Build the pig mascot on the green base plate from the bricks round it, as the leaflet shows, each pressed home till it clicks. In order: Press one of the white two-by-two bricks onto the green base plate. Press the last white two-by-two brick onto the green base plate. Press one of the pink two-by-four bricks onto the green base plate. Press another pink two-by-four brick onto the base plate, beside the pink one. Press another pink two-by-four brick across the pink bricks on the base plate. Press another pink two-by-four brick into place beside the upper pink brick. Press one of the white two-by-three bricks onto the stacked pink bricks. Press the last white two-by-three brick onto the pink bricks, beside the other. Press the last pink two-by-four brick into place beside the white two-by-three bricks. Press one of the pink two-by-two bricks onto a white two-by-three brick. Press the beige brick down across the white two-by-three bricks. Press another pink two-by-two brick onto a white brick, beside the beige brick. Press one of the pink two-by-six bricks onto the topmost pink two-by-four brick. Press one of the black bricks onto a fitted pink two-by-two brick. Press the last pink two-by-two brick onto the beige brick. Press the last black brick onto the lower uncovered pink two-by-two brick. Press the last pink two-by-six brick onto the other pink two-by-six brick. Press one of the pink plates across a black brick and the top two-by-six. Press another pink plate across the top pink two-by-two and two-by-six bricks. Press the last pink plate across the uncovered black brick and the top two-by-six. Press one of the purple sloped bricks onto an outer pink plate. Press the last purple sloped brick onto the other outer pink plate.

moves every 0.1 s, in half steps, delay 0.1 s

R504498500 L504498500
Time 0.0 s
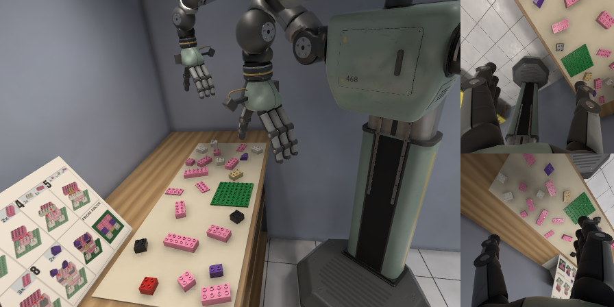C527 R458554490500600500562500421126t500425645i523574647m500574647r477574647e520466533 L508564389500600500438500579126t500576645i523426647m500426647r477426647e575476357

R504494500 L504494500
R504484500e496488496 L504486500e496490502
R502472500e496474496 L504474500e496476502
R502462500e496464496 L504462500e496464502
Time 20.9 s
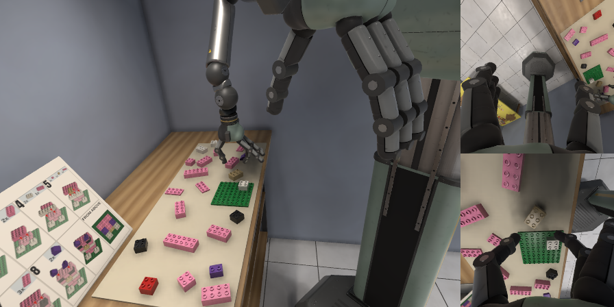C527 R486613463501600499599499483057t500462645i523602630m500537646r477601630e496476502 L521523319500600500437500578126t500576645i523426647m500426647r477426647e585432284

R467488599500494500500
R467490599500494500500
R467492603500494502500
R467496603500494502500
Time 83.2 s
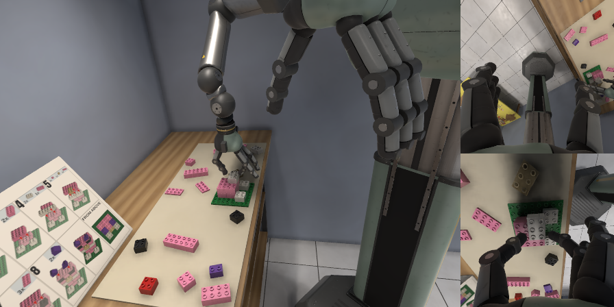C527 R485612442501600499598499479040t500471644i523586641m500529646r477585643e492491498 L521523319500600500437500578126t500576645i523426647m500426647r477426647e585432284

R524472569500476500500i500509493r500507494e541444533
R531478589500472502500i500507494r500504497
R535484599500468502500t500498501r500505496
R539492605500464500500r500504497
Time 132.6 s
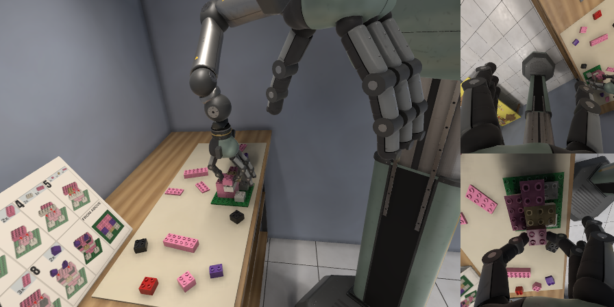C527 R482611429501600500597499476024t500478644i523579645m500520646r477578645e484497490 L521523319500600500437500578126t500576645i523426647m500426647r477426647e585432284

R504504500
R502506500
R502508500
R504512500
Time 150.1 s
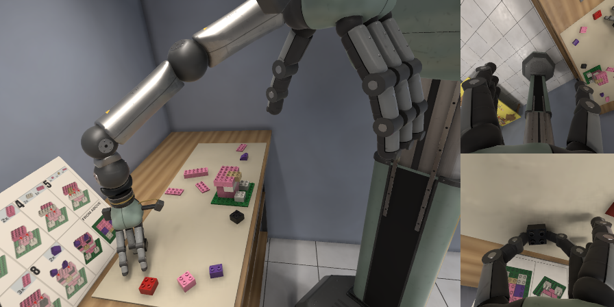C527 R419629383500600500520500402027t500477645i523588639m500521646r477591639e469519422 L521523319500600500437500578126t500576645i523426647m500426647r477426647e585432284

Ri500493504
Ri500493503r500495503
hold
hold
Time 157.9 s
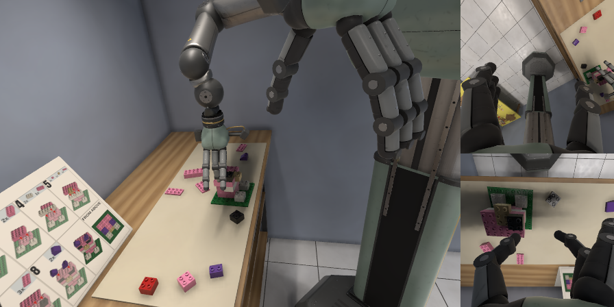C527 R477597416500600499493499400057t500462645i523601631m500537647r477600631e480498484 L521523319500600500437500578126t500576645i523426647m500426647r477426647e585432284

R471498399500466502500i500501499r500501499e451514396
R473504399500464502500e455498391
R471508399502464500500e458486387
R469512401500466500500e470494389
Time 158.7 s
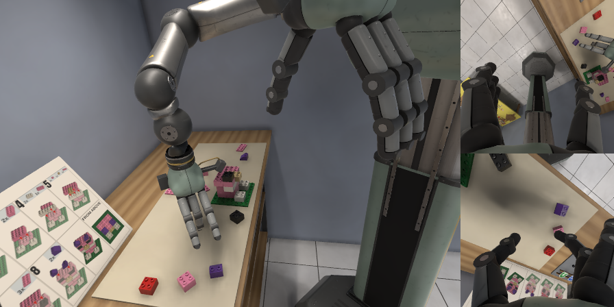C527 R463602372500600501545500411057t500462645i523602629m500537646r477602629e464502439 L521523319500600500437500578126t500576645i523426647m500426647r477426647e585431284

R477548421500472502500
R484552442500480502500
R491550462498486502500
R497538484
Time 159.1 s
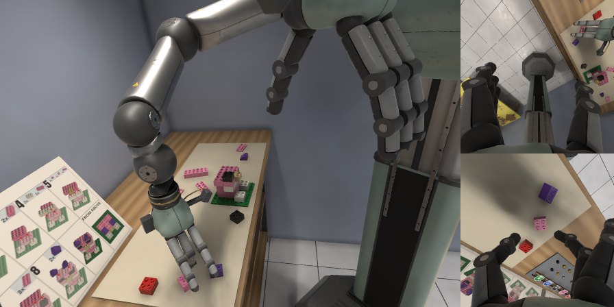C527 R457612355500600501563500422058t500462645i523602629m500537646r477602629e466508419 L521523319500600500437500578126t500576645i523426647m500426647r477426647e585431284

R502526498
R502512502
R502502500
R502498500500500500500
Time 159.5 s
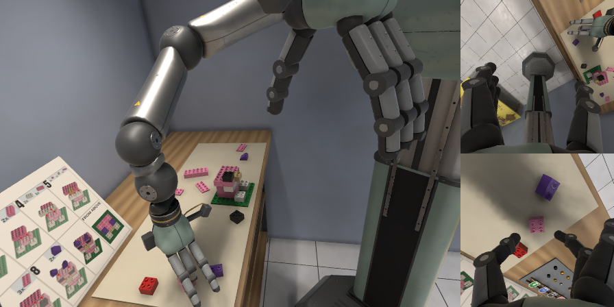C527 R457619352500600500565500424058t500462645i523602629m500537646r477602629e467511416 L521523319500600500437500578126t500576645i523426647m500426647r477426647e585431284

hold
hold
hold
hold
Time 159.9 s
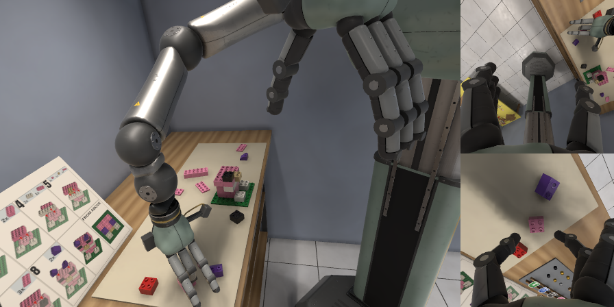C527 R457619352500600500565500424058t500462645i523602629m500537646r477602629e467511416 L521523319500600500437500578126t500576645i523426647m500426647r477426647e585431284

hold
R504514502t500502500m500498500
R504528504t500505500m500495500
R504536504t500509500m500491500
R502536502t500511500m500489500
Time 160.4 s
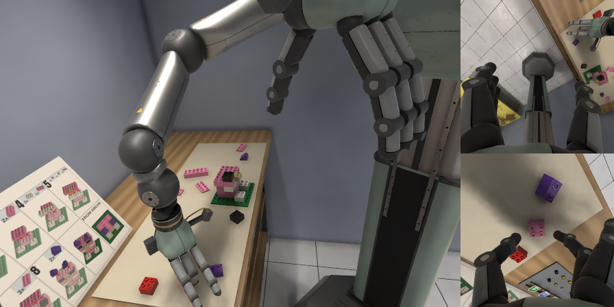C527 R457623353500600500565500424053t500464645i523602629m500534646r477602629e468513416 L521523319500600500437500578126t500576645i523426647m500426647r477426647e585432284

R502528502t500512500m500488500
R504516502t500512500m500488500
Rt500504500m500498500
R502500502t500505498i500498502m500494498r500498502
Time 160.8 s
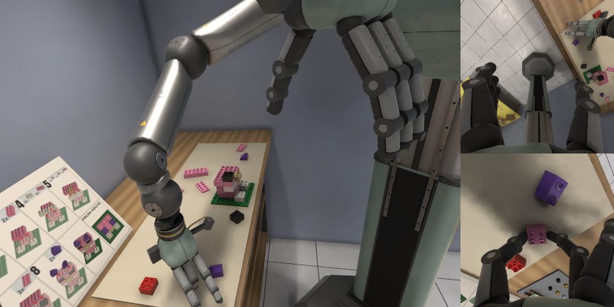C527 R457629353500600500565500424029t500476645i523602629m500522647r477602629e470516414 L521523319500600500437500578126t500576645i523426647m500426647r477426647e585431284

Rt500507497i500494505m500489496r500496504
Rt500508497m500486495r500494505
Ri500494505m500487496r500494505
Ri500494505r500494505
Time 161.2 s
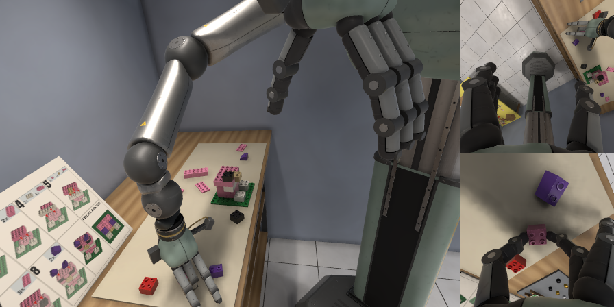C527 R457629353500600500565500424027t500477644i523597634m500521646r477598633e470517414 L521523319500600500437500578126t500576645i523426647m500426647r477426647e585431284

Rt500508498i500493505r500494505
Ri500493505r500493505
hold
Ri500495503
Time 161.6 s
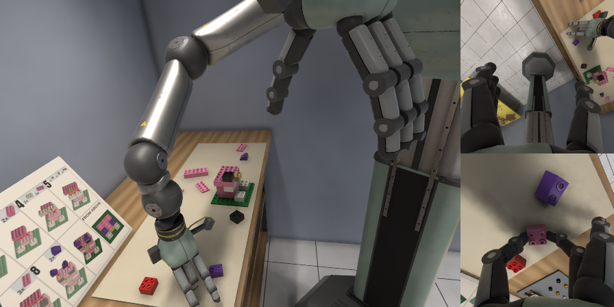C527 R457629353500600500565500424027t500477644i523590639m500521646r477591639e470517414 L521523319500600500437500578126t500576645i523426647m500426647r477426647e585431284

R502496500r500496502
R502480502500498500500r500495503
R504462504i500497502r500495503
R509440516500496500500i500497502r500495503
R513426534500494500500
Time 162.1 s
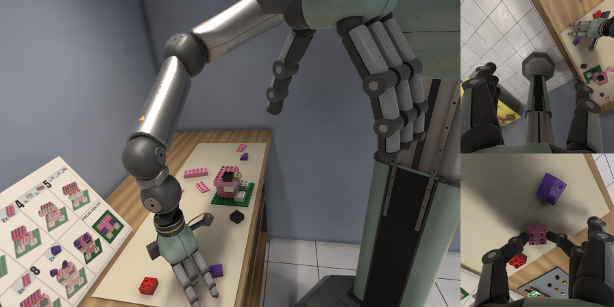C527 R457625353500600500566500424027t500477645i523586642m500521646r477585642e469515416 L521523319500600500437500578126t500576645i523426647m500426647r477426647e585431284

R518424555500490500500i500500499r500498501
R524430573500486500500
R529440585500482498500i500500499
R531450593502480498500i500496502
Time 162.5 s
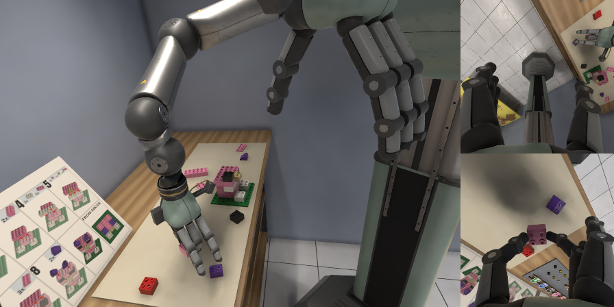C527 R461609364499600499571500430027t500477645i523583643m500521646r477582644e464506431 L521523319500600500437500578126t500576645i523426647m500426647r477426647e585432284

R531458595502480500500i500494503r500499500e503470590
R533466597500480500500e509468592
R535472599500480498500
R535478601502480498500r500498501
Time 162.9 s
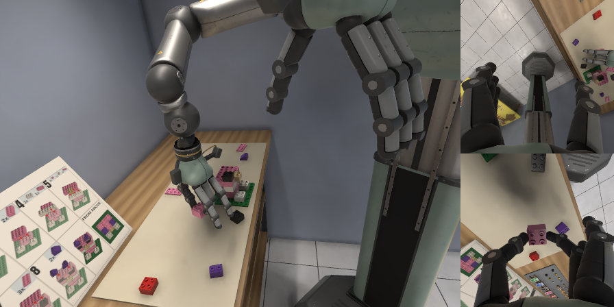C527 R467600385499600499581500441027t500477645i523579645m500521646r477581644e465499452 L521523319500600500437500578126t500576645i523426647m500426647r477426647e585432284

R533482601502480500500
R535486603502480500500
R535490601500480498500
R535494601500478498500
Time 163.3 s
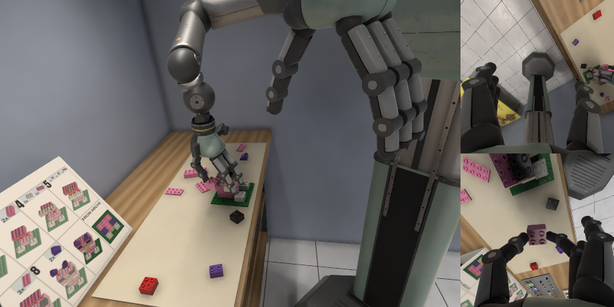C527 R475596408499600500589501455027t500477645i523578645m500521646r477579645e473495475 L521523319500600500437500578126t500576645i523426647m500426647r477426647e585432284

R535502601502480500500
R533508597502482500500
R529514581500484500500
R522520561500486500500
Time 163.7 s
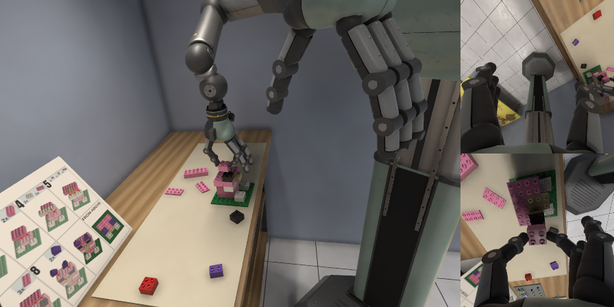C527 R482596430500600500595500469027t500477645i523578645m500521646r477579645e487491494 L521523319500600500437500578126t500576645i523426647m500426647r477426647e585432284

R515530536
R506536514
R502530502500500500500
R502518500
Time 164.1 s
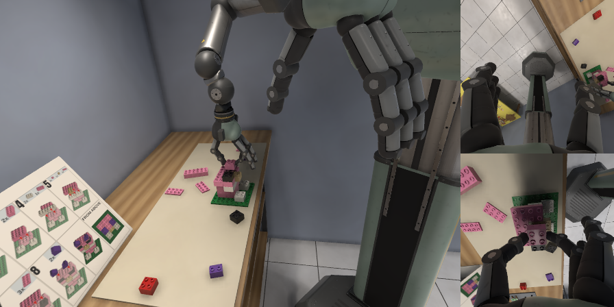C527 R485603438500600500597500475027t500477645i523578645m500521646r477579645e493490499 L521523319500600500437500578126t500576645i523426647m500426647r477426647e585432284

hold
R504500502
hold
hold
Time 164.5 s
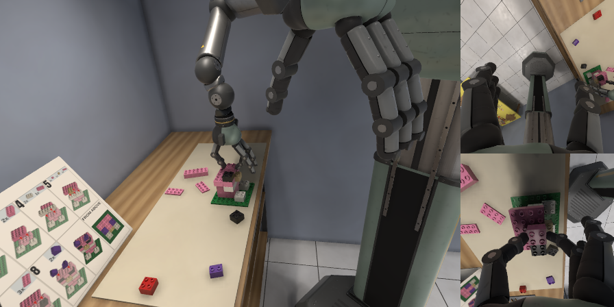C527 R485606438500600500597500475027t500477645i523578645m500521646r477579645e492491499 L521523319500600500437500578126t500576645i523426647m500426647r477426647e585432284

Rt500511497i500502499m500483494r500501499
Rt500521492i500504498m500469486r500504498
Rt500531485i500503498m500456473r500503498
Ri500501500m500455472r500501500
Rt500531484i500498501r500498501
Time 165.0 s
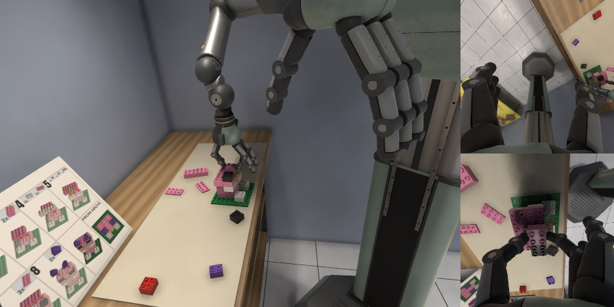C527 R485606439500600500597500475025t500478644i523581644m500520646r477581644e492491499 L521523319500600500437500578126t500576645i523426647m500426647r477426647e585432284

Rr500497501
Rm500455472
hold
hold
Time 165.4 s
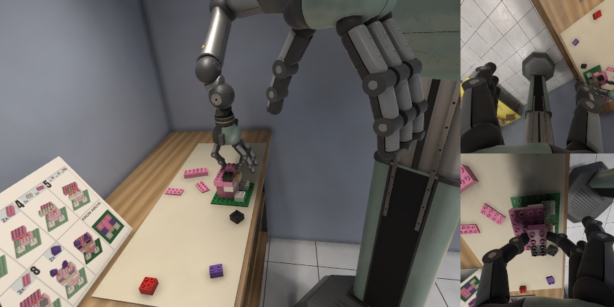C527 R485606439500600500597500475024t500479644i523579645m500521646r477578645e492491499 L521523319500600500437500578126t500576645i523426647m500426647r477426647e585432284

R502500496
R500502492
R500504494
R502504496
R502504498
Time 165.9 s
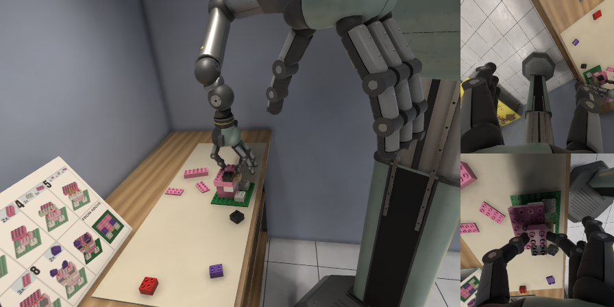C527 R484606437500600500597500475024t500479644i523579645m500521646r477578645e491491498 L521523319500600500437500578126t500576645i523426647m500426647r477426647e585432284

R502504500
R502506500
R502510500
R502514500
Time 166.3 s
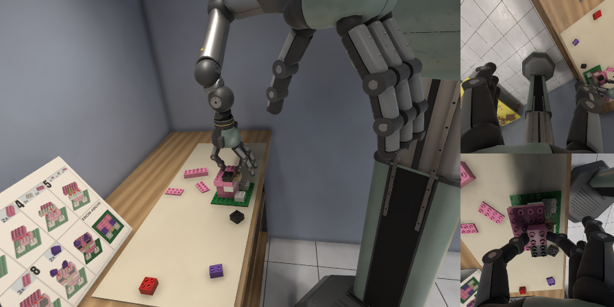C527 R484607437500600500597500475024t500479644i523579645m500521646r477578645e491492497 L521523319500600500437500578126t500576645i523426647m500426647r477426647e585432284

R502516500
hold
R504512500
hold
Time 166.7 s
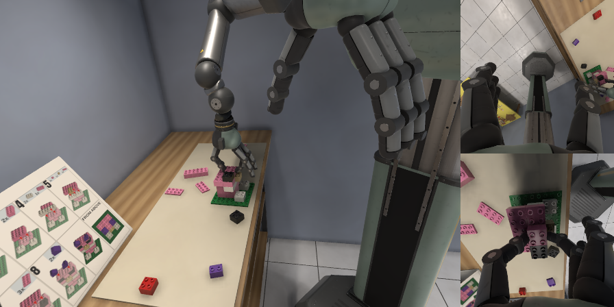C527 R484608437500600500597500475024t500479643i523579645m500521645r477578645e490492497 L521523319500600500437500578126t500576645i523426647m500426647r477426647e585432284

hold
R502508500t500516494m500475490
R502504500t500501500m500499500
R502502500t500499500m500500501
R502500500
R504496498t500499500m500499500
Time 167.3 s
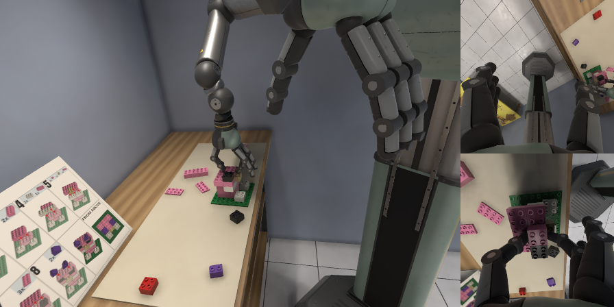C527 R484608437500600500597500475028t500477644i523579645m500523646r477578645e490492497 L521523319500600500437500578126t500576645i523426647m500426647r477426647e585432284

R504492498t500499500m500499499
R504482500t500495500i500502499m500504499r500502499
R504470500t500490500i500512493m500509499r500512494
R504464494500502500500t500486501i500514492m500514500r500517491
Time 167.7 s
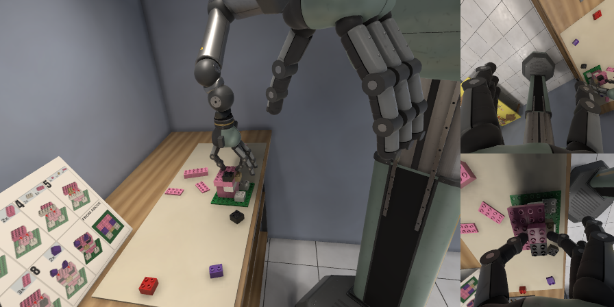C527 R484606437500600500597500475033t500474644i523580644m500525646r477579644e491491498 L521523319500600500437500578126t500576645i523426647m500426647r477426647e585432284

R504464486500506500500i500514492m500511501r500514492
R505472466500516500500i500511492r500512491
R506482446500526500500i500510492
R508494434500530500500r500507494
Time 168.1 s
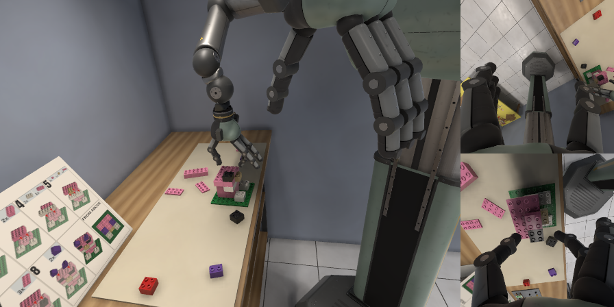C527 R485599432500600499594500466056t500462645i523596635m500537646r477596634e490491497 L521523319500600500437500578126t500576645i523426647m500426647r477426647e585432284

R508504428500532500500i500505496e444522430
R510516426502536500500e439524422
R510528428500536502500r500502499e447528416
R510544432500534502500e455536417
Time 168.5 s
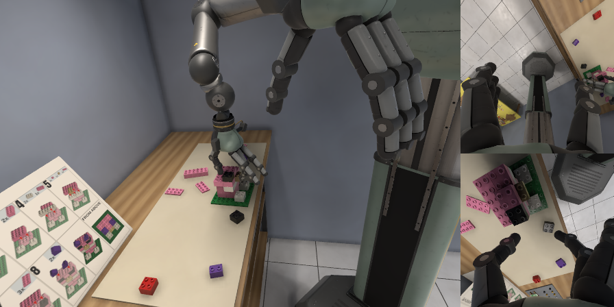C527 R486602416500600500583500444058t500462645i523602629m500537647r477602630e479495484 L521523319500600500437500578126t500576645i523426647m500426647r477426647e585432284

R508554440500528500500e466538423
R509558458500520500500e478536441
R505554476498512500500r500501499e491530462
R504540492
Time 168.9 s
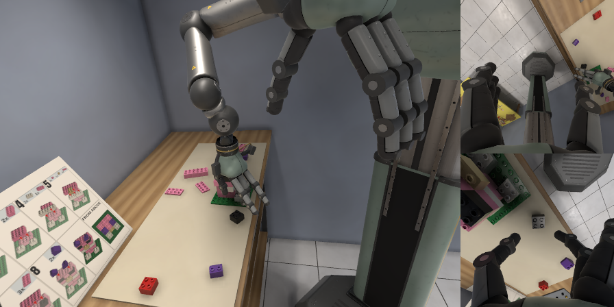C527 R487614405500600500571500429058t500462645i523602629m500537647r477601631e471503467 L521523319500600500437500578126t500576645i523426647m500426647r477426647e585431284

R504524500r500502498
R504510500500500502500
hold
hold
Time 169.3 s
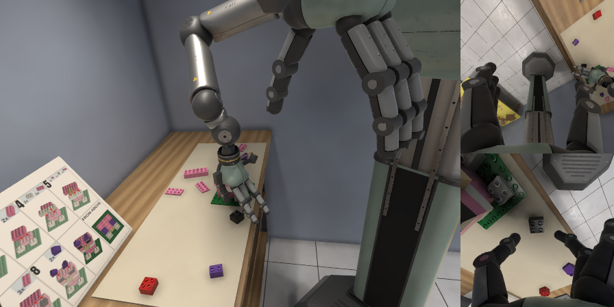C527 R487619405500600500570500428058t500462645i523602629m500537647r477601631e471507465 L521523319500600500437500578126t500576645i523426647m500426647r477426647e585432284

hold
hold
hold
hold
R502514502t500503500m500497500r500502498
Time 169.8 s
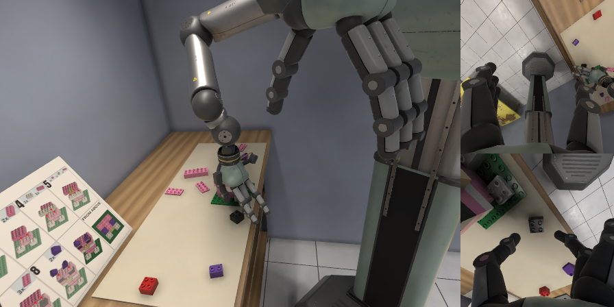C527 R487619404500600500570500428058t500462645i523602629m500537647r477601631e471507465 L521523319500600500437500578126t500576645i523426647m500426647r477426647e585432284

R502530502t500507500m500493500
R502538502t500510500m500490500
R502538502t500512500m500488500
R504528502t500512500m500488500
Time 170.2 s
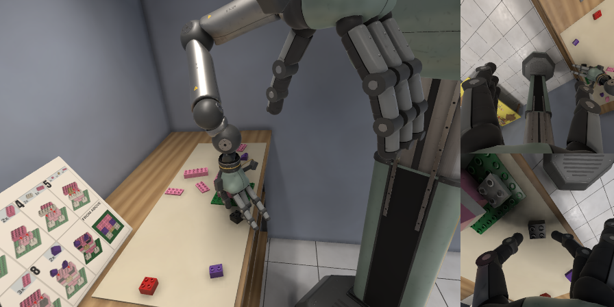C527 R487625405500600500570500428044t500468645i523602629m500530647r477600631e471509464 L521523319500600500437500578126t500576645i523426647m500426647r477426647e585432284

R502516500t500512500m500488500
R502506500t500502499m500497499r500502498
Rt500504498i500497503m500493497r500501499
Rt500507497i500494505m500488495r500497502
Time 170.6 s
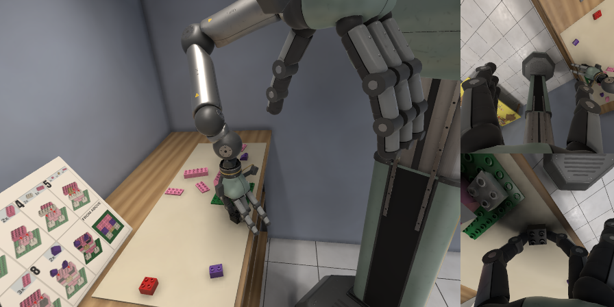C527 R487629405500600500570500428029t500476645i523602629m500522647r477600632e471512463 L521523319500600500437500578126t500576645i523426647m500426647r477426647e585432284

Rm500487496r500494505
Rt500508498i500494505r500493505
Ri500494505r500495503
Ri500493505r500496502
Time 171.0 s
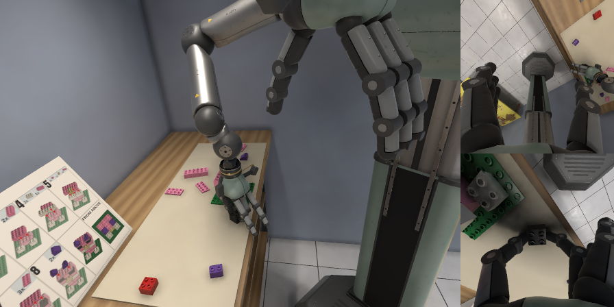C527 R487629405500600500570500428027t500476644i523596635m500521646r477592638e471512463 L521523319500600500437500578126t500576645i523426647m500426647r477426647e585432284

Rr500494504
Ri500496503r500493504
Ri500495503r500493504
R502496500
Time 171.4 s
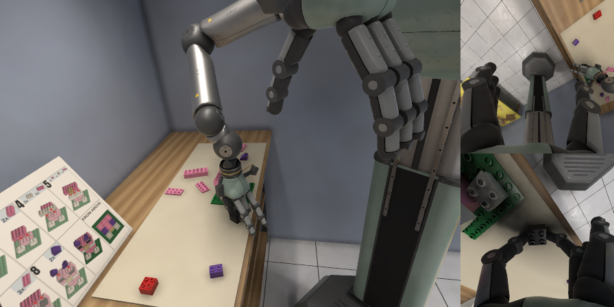C527 R487629405500600500570500428027t500476644i523590639m500521646r477585642e471512463 L521523319500600500437500578126t500576645i523426647m500426647r477426647e585432284

R502482500i500498501r500496502
R504464500i500498501r500496502
R504442500i500497501
R502426500
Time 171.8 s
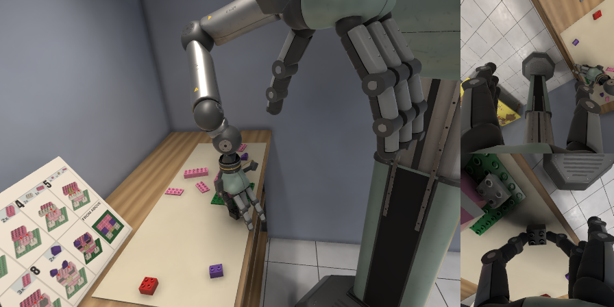C527 R487624405500600500570500428027t500476644i523586642m500521646r477580644e471510464 L521523319500600500437500578126t500576645i523426647m500426647r477426647e585432284

R502424500i500497501r500498500e496464514
R502430502i500496502e496464512
R502438514500494500500i500495502r500499500
R501444532500488500500
